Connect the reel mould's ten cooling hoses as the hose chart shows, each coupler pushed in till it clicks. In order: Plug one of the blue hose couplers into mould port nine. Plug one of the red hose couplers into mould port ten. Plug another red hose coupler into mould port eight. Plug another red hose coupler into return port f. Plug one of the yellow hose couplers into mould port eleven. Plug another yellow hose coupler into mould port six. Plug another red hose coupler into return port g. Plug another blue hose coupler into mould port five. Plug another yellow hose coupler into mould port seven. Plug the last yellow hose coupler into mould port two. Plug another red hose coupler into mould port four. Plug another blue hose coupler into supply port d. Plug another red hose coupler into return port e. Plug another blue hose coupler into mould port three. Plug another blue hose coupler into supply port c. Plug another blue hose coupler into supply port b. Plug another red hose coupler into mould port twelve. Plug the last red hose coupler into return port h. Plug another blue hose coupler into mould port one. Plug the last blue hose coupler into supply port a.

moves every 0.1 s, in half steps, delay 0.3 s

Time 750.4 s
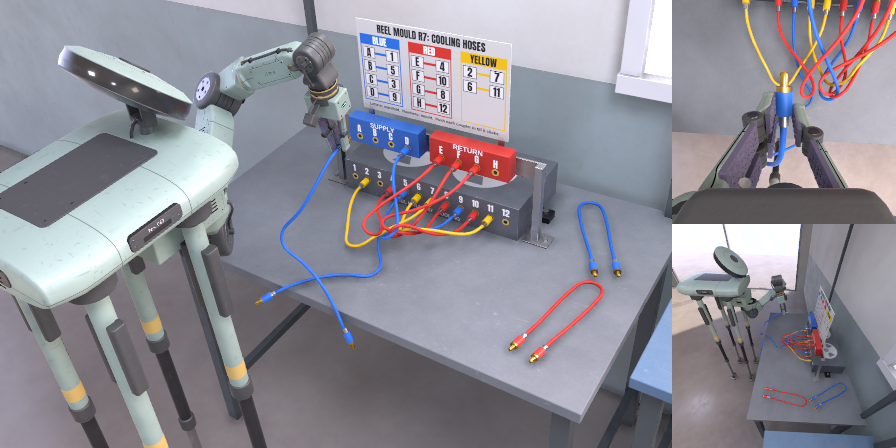C537 R478719623511598517584500446017e404699658

R512600567499506498500e465544515
R514602566e476558518
R514602566500502500500e485560519
R514602566e488560517
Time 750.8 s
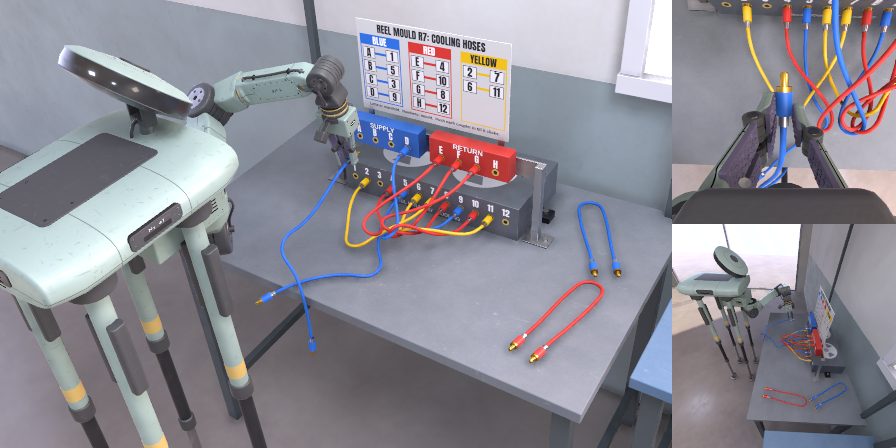C537 R482740639511598518582501443017e396708662

R513600565e491558513
R516600561e496556511
R518592556e502548508
R520572541
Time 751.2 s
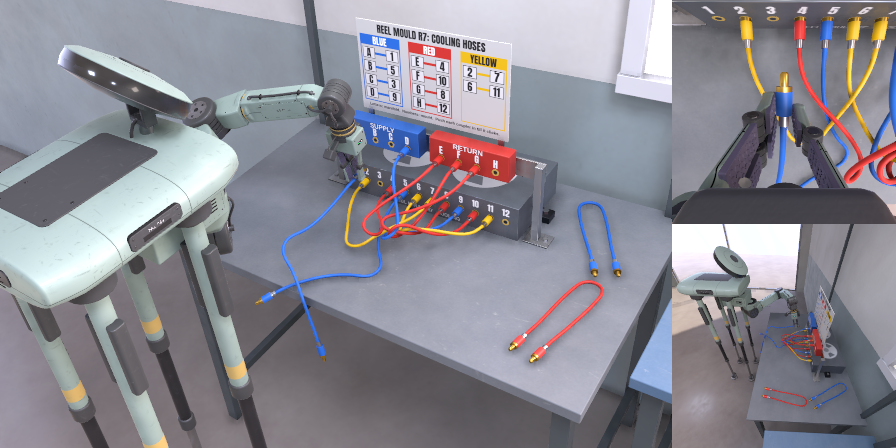C537 R485762654512598517581500441017e392721666

R518550529
R510526517
hold
hold
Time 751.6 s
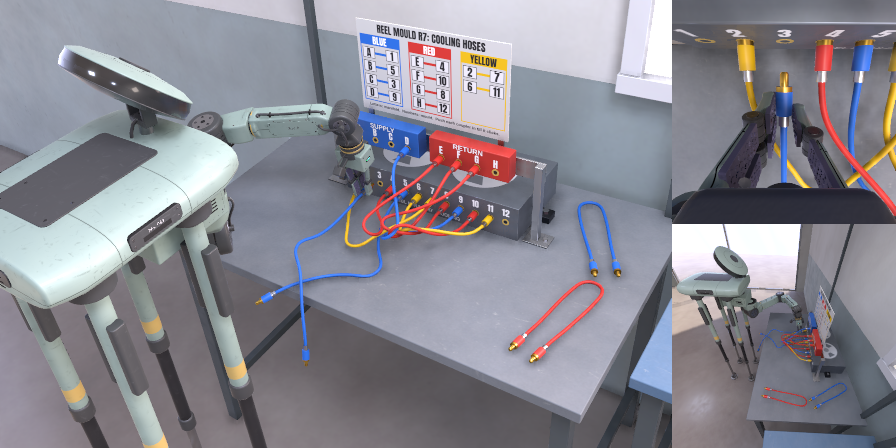C537 R488781665512598517581500441017e392731668

hold
hold
hold
hold
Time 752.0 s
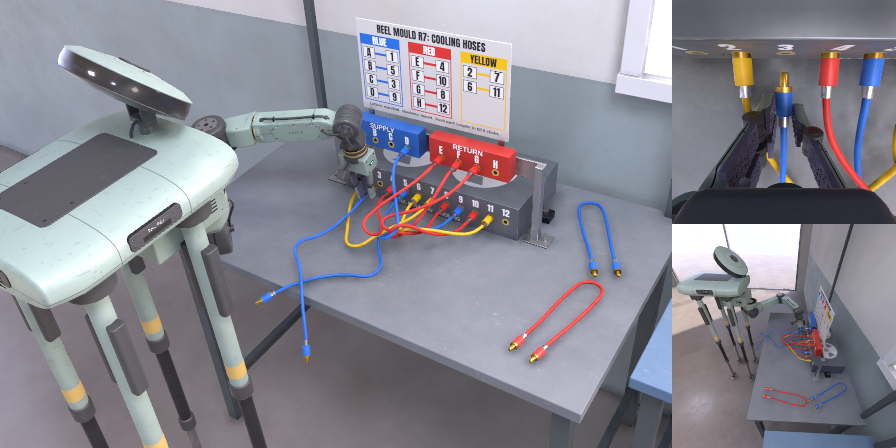C537 R490785667512598517581500441017e393734668

hold
hold
hold
hold
